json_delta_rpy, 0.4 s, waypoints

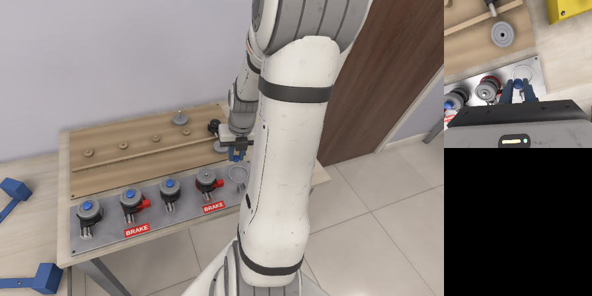R 320 -272 971, -1 -1 -100, -66 -75 1, 21. Base. Camera 50 155 1594, 39 -52 -76, -74 -66 6

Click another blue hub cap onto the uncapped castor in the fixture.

{"arm": {"position": {"x": 29.7, "y": 81.5, "z": 1.8}, "rotation": {"roll": 0.4, "pitch": -0.2, "yaw": 0.0}, "grip": 0.09}}
